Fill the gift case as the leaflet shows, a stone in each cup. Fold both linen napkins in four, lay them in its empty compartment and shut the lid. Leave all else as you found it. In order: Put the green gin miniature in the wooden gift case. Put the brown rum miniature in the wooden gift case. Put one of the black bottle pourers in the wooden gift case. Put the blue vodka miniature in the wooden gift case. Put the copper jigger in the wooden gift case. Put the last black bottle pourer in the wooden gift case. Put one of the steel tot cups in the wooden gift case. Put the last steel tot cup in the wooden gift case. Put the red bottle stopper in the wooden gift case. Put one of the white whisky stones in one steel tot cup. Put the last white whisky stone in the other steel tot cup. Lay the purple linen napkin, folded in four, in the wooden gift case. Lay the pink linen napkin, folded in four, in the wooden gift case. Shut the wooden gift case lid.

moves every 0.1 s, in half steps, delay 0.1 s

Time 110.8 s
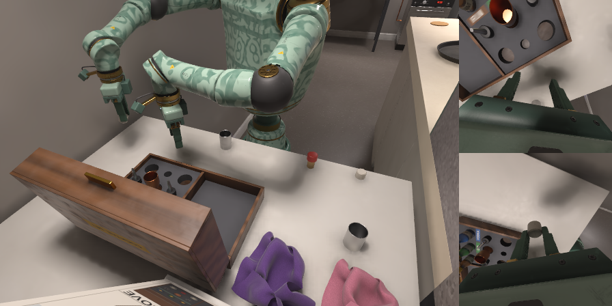C540 R408613432500600500490500599027e433543498 L455620408499600499462500592060e516562371

L572514553
L572514553
L571514551
L572514553
L570514551
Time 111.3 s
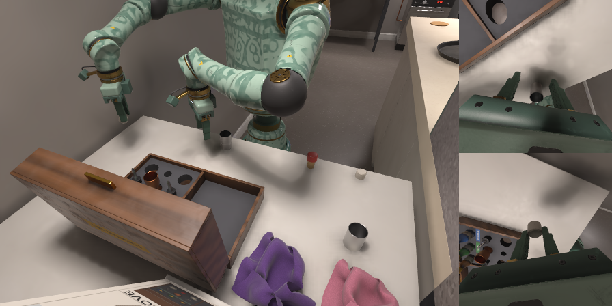C540 R408613432500600500490500599027e433543498 L475623421499600500462500592060e522563368

L561512546
L552510539
L541508530
L529504521
L515502512
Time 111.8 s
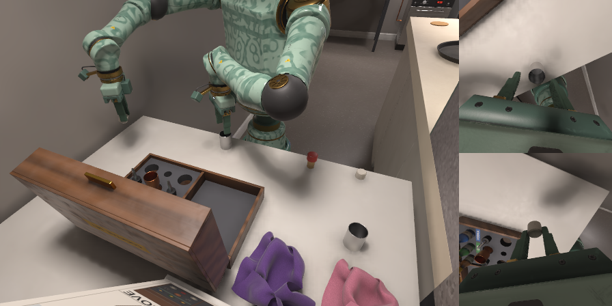C540 R408613432500600500490500599027e433543498 L489626432500600500462500592060e524566369

hold
hold
hold
L502520506
L502544510498502501500
L500554506e509544514
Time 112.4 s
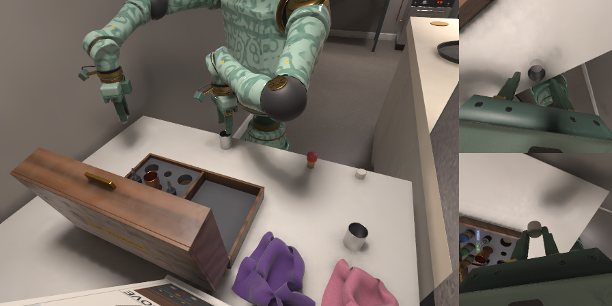C540 R408613432500600500490500599027e433543498 L490628433500600500462500592060e523568369

L501548502
L503530501
hold
hold
hold
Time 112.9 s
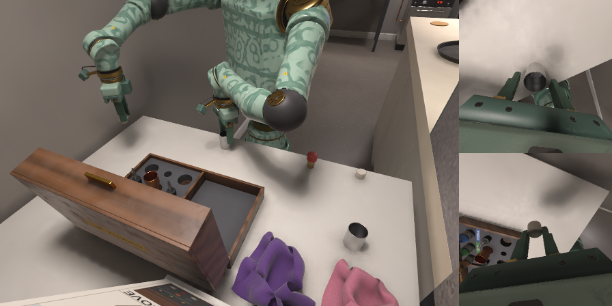C540 R408613432500600500490500599027e433543498 L490638434500600499463501593060e525575372

hold
L500500500500500500497
L500500500500500500497
L500500500500500500497
hold
L501498502500500500497
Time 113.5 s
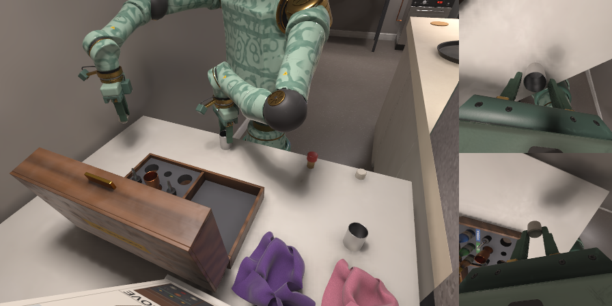C540 R408613432500600500490500599027e433543498 L490638433500600499463501593054e525575372

hold
L500498500500500500497
hold
L502500499500500500497
hold
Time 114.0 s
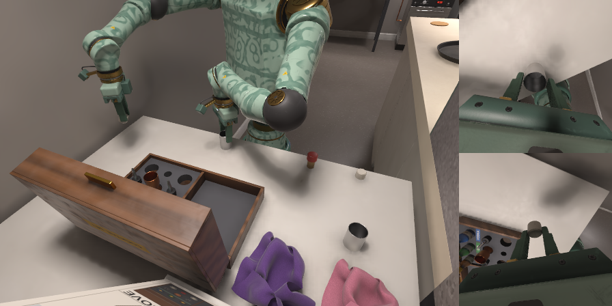C540 R408613432500600500490500599027e433543498 L490638433500600499463501593048e525575372

L501500502500500500497
hold
L501500502500500500497
hold
L500498500500500500497
L500498500500500500497
L500500500500500500497
L503500501500500500497
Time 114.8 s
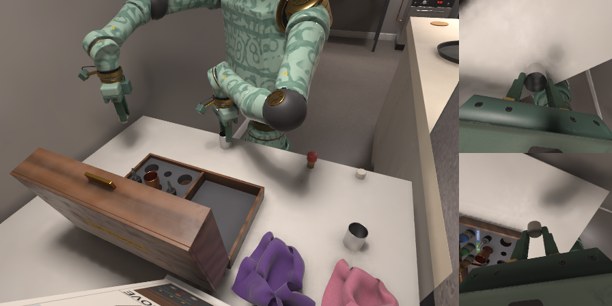C540 R408613432500600500490500599027e433543498 L490638433500600499463501593041e525575372

L503498501500500500497
L500496500500500500497
L498478501500500500497
L496458499500500500497
L490440497501500502497
L480434492500498500497
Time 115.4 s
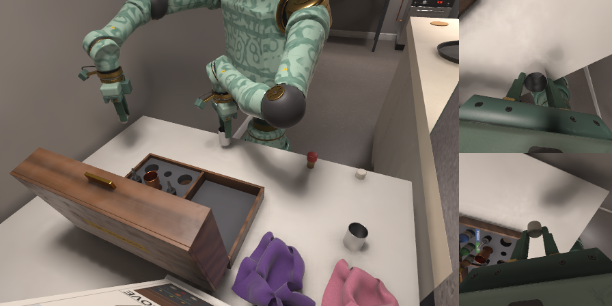C540 R408613432500600500490499599027e433543498 L489632433500600500462500593041e524572371

L460452478502498499497
L438476465502496499497
L429490457500496500497
L426492454498496501497
L426492454500496500497
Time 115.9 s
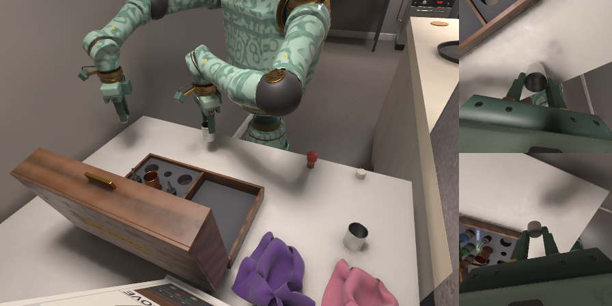C540 R408613432500600500490499599027e434543498 L475623425500600500460500592041e520564369

L426492454500496500497e479500507
L424494453498496501497e476504511
L424494453499496503497
L424492455
L427494456498496501500
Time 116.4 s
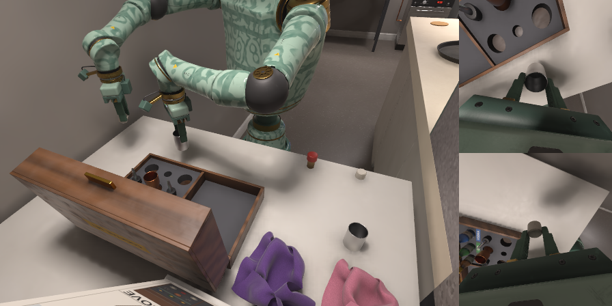C540 R408613432500600500490500599027e433543498 L454622412500600501456500590041e514563372

L427500456498496501497
L431508457499496503500
L444520463
L458530471
L472530480
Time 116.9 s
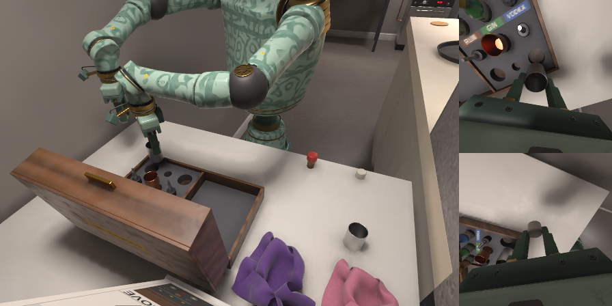C540 R408613432500600500490499599027e433543498 L436624401500600501454500589041e505564378

L481524488
L489514493
L497504499500500500500
hold
hold
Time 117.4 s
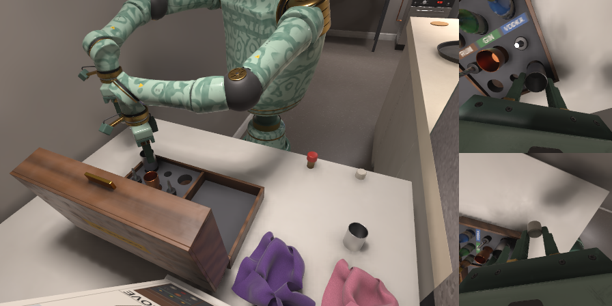C540 R408613432500600500490500599027e433543498 L432629399500600500454500589041e502567381

hold
L500500500498500501500
L499502498499502503500
L500504500
L502506499
L502508499
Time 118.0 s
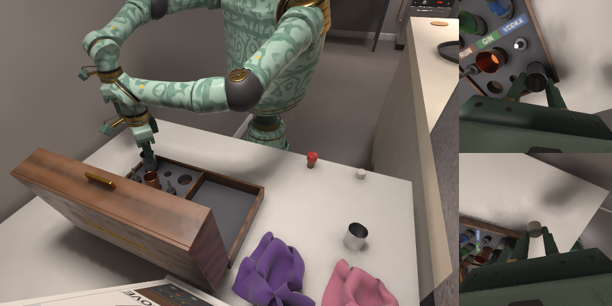C540 R408613432500600500490500599027e433543498 L432630399499600500455500589041e502567381

L500508500
L501508502
L501508502
L501508502
L500508500
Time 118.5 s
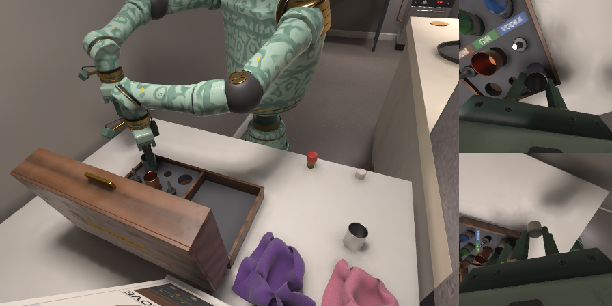C540 R408613432500600500490500599027e433543498 L432632398499600500455500589041e502569382

L500510500
L503510501
L503508501
L500508500
L500508500
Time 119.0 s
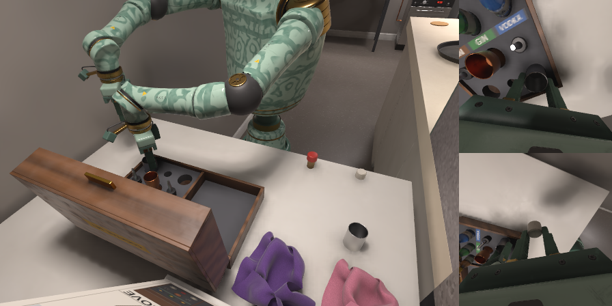C540 R408613432500600500490500599027e433543498 L432635398499600500455500589041e502570382

L501508502
L501508502
L501508502
L500506500
L502498499
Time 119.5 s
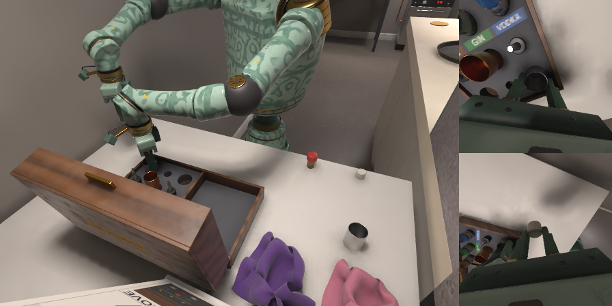C540 R408613432499600500490500599027e433543498 L432637399499600499455500589041e502571383

hold
hold
L501498502
L501498502500500500497
L501498502500500500497
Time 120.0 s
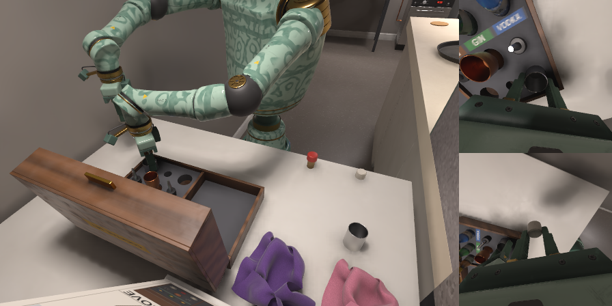C540 R408613432500600500490500599027e433543498 L432637398499600500455500589041e502571383

L500500500500500500510
hold
hold
L503498501
hold
hold
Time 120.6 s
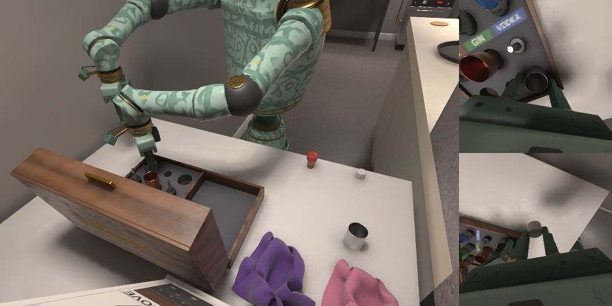C540 R408613432500600500490500599027e433543498 L432637398499600500455500589051e502571383

hold
L500476500
L503452501498500501509
L508432499498498501500
L522428496
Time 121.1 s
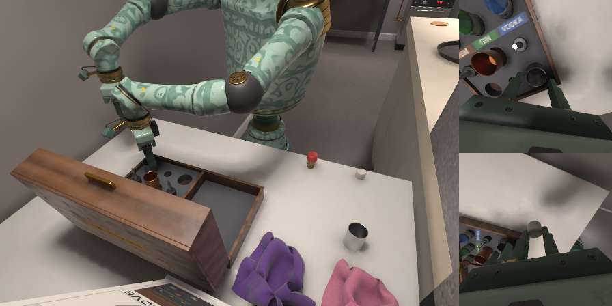C540 R408613432500600500490500599027e433543498 L432630399499600499455500589060e502569382

L548446491502494499500
L576470485501490497500
L591484482501488497500
L596486482501488497500
L596488482501488497500
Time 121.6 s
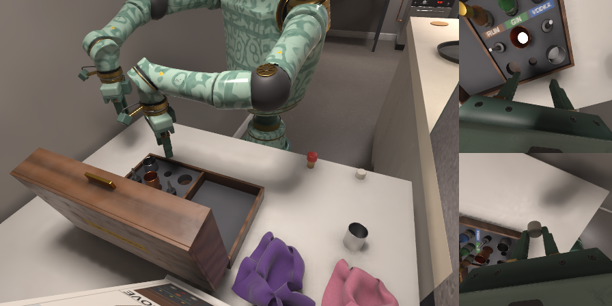C540 R408613432500600500490500599027e433543498 L449620395499600499448500585060e515562371

L596490478501488497500
L595494470501488497500
L591500463501488497500
L588502455501488497500
L587502452499488498500
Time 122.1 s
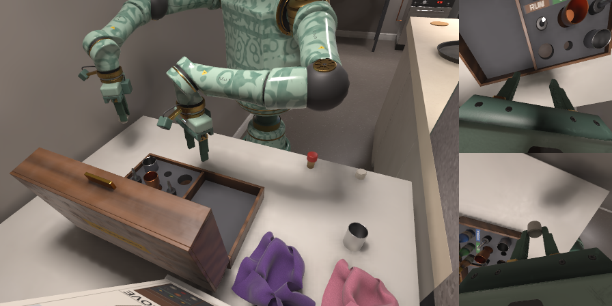C540 R408613432500600500490500599027e433543498 L474618387499600500439500579060e539557363

L585504452499488498500
L585504452502488499500
L585502452502488499500
L585502452499488498500
L586502454499488498500
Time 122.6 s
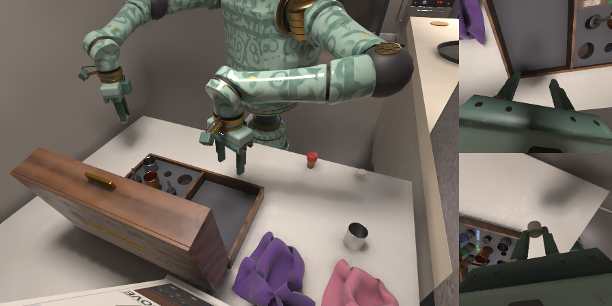C540 R408613432500600500490500599027e433543498 L497618373500600500430500572060e565552363

L585502452500488500500
L585502452500488500500
L585502452500488500500
L583502453499488498500
L583502453499488498500
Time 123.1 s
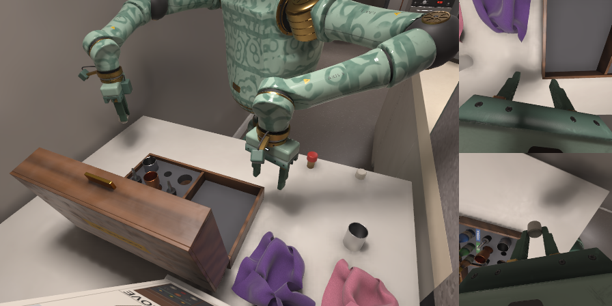C540 R408613432500600500490500599027e433543498 L520619360499600500422500563060e586542371

L583502453500488500500e549476535
L585502452500488500500e545484535
L583506453500490500500
L584510455500492500500
L584516455
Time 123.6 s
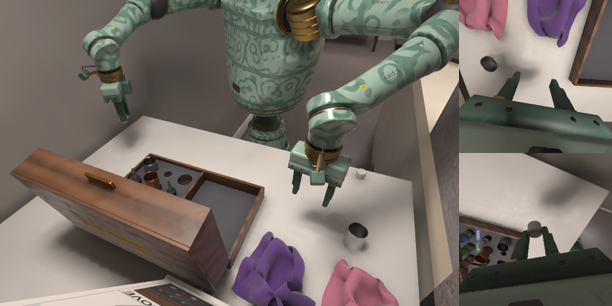C540 R408613432500600500490500599027e433543498 L543620347500600500416500555060e599536380

L582520457
L574518463e516504514
L561514469e512508510
L545512477
L532508482
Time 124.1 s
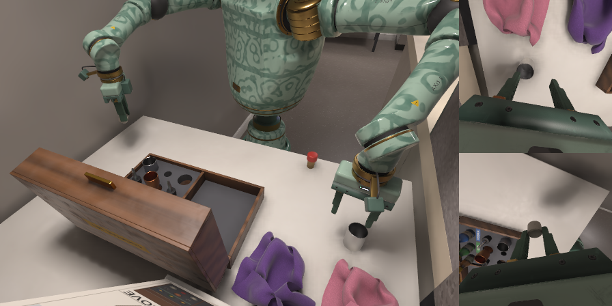C540 R408613432500600500490500599027e433543498 L563625337500600500416500554060e604535384

L516502492
L506500498
hold
hold
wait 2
L499498503
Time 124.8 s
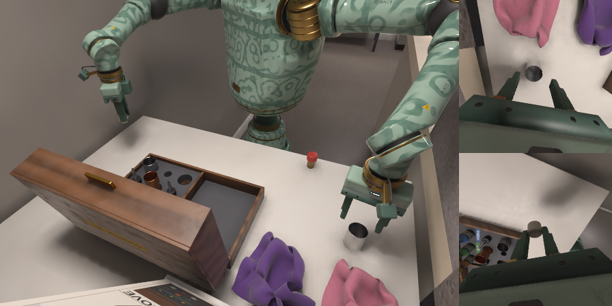C540 R408613432500600500490499599027e433543498 L566626335500600500416500554060e604536384

hold
hold
hold
L502522499
L505546496
L503556497
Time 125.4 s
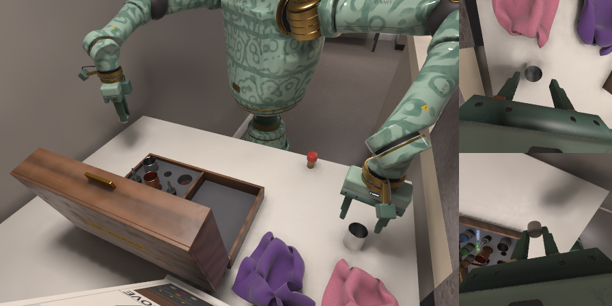C540 R408613432500600500490500599027e433543498 L566628335500600500416500554060e604536384

L502550499
L501528502
L501508502
hold
hold
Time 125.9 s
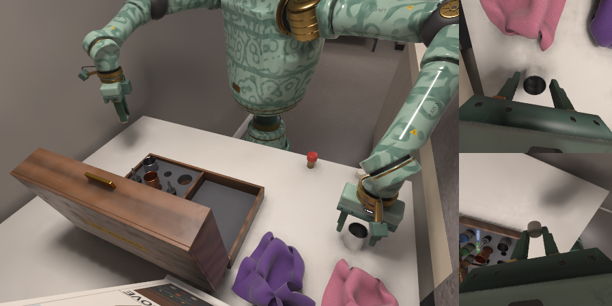C540 R408613432500600500490500599027e433543498 L566638334500600500416500554060e600539380

L500498500500500500497
L500498500500500500497
L500498500500500500497
hold
L501500502500500500497
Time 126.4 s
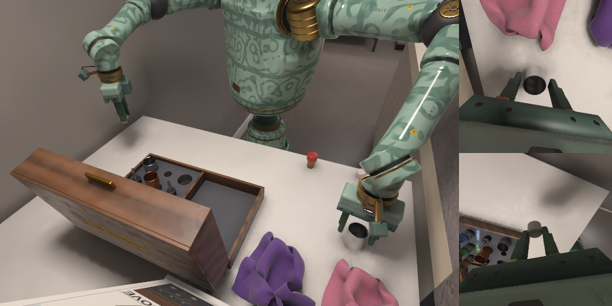C540 R408613432500600500490500599027e433543498 L566638334500600500416500554055e600539380

hold
L500498500500500500497
L500498500
L501500502500500500497
L501500502
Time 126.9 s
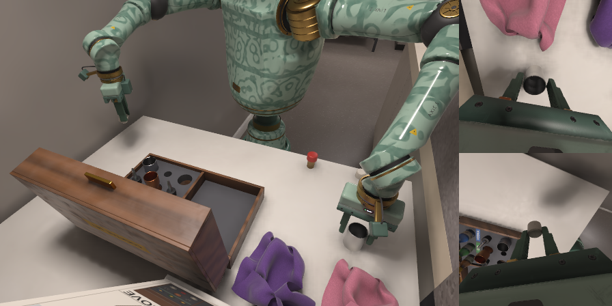C540 R408613432500600500490500599027e433543498 L566638334500600500416500554049e600539380

L500498500500500500497
L500498500
L500500500500500500497
hold
L501500502500500500497
L501500502500500500497
L501500502500500500497
L500500500500500500497
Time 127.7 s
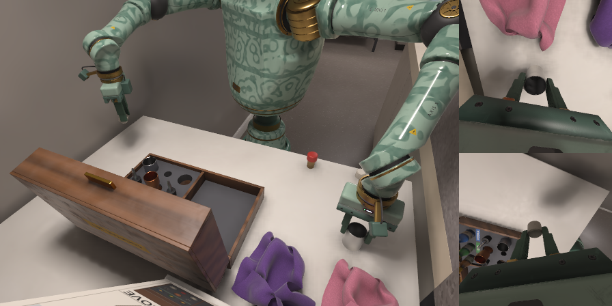C540 R408613432500600500490500599027e433543498 L566638334500600500416500554041e600539380

L500500500500500500497
L500500500500500500497
L500500500500500500497
L500500500500500500497
L500500500500500500497
L501488502500500500497
L499466503498500501497
L493444505498500501497e523486523
L484428508e521486522
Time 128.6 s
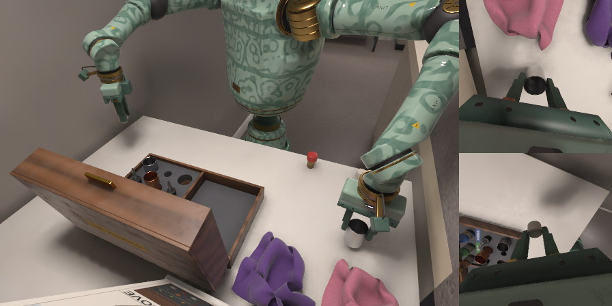C540 R408613431500600501490499599027e433543498 L566633335500600499416500554041e601538381

L464436517500504500500e511486513
L439464531502510499497e494496494
L421488539502512499497
L413496542500514500497
L411496543500514500497
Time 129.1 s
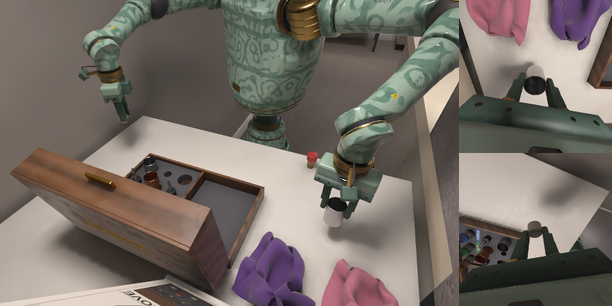C540 R408613432500600500490499599027e434543498 L551623342500600499420501560041e602535383

L414496544503514501500
L414498544501514502500
L413498542500514500497
L413496542500514500500
L414496544501514502500
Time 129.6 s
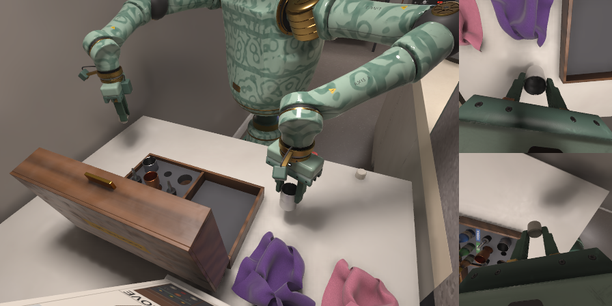C540 R408613432499600500490499599027e434543498 L527622353500600499429501570041e592539374

L414496544501514502500
L411496543500514500497
L411496543500512500500
L411496543500512500500
L413496542500514500497
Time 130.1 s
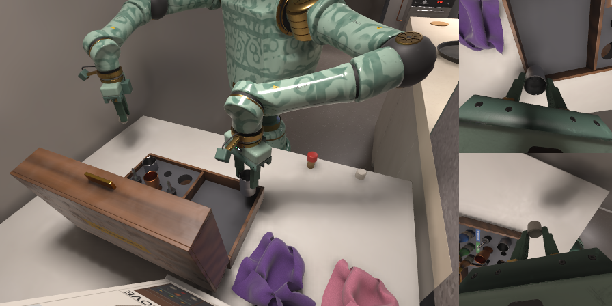C540 R408613432499600500490499599027e434543498 L502621365500600500438500578041e574548365

L414496544501514502497e414524484
L414498544501514502497
L413496542498514501497
L413498542498514501497
L415502541501512502497
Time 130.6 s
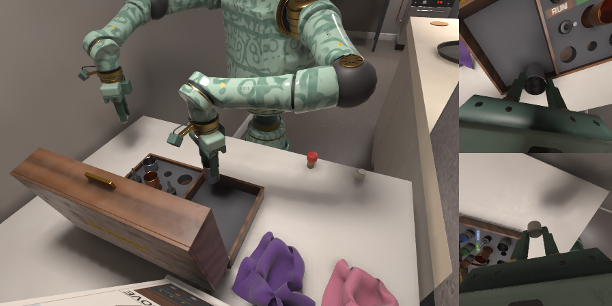C540 R408613432499600500490499599027e433543498 L478621377500600499449501586041e551556362

L426514535501510502497
L439528524500506500497
L453532517500502500497
L467528510499500503497
L481518507499498503497
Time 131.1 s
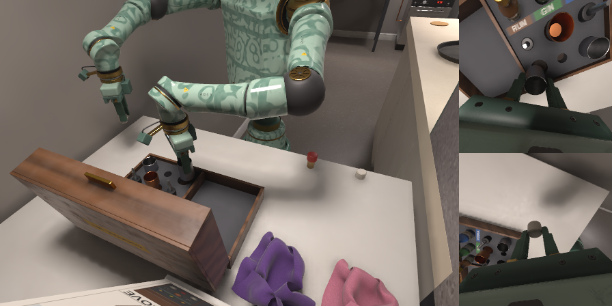C540 R408613432500600500490499599027e433543498 L461627384501600500454500589041e530562365

L492506503501498502497
L500500500500500500497
L502500499500500500497
hold
L501500502
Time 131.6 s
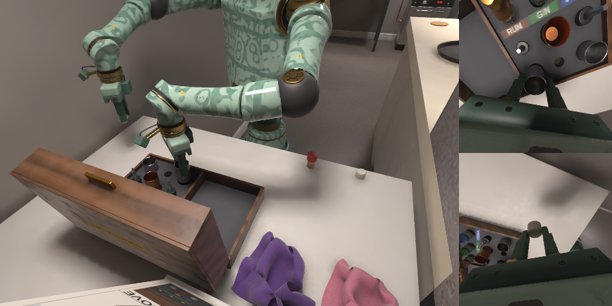C540 R408613432500600500490500599027e433543498 L459629384500600500454500589041e528563366

L499500504499502503500
L499502504
L501504502
L501506502
L501508502
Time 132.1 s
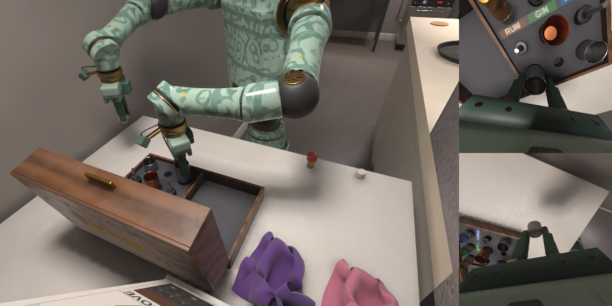C540 R408613432500600500490500599027e433543498 L459630385499600499455500589041e528564367

L500510500
L500510500500500500497
L501508502500500500497
L503508501500500500497
L502508499
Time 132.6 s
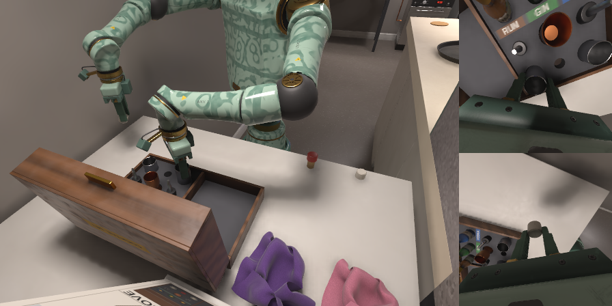C540 R408613432500600500490499599027e433543498 L459633385499600499454500589041e528565367

L500508500
L501508502500500500497
L501510502500500500497
L500510500500500500497
L500508500500500500497
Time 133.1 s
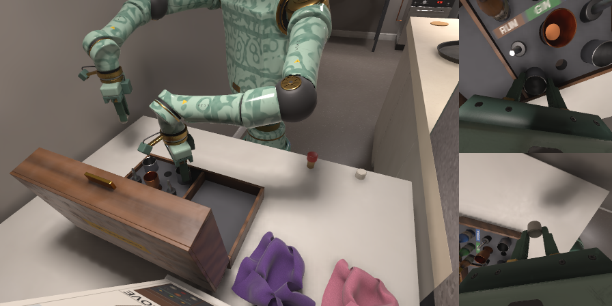C540 R408613432500600500490500599027e433543498 L459636385499600500455500589041e528566367

L501508502500500500497
L501508502
L503508501
L501498502
hold
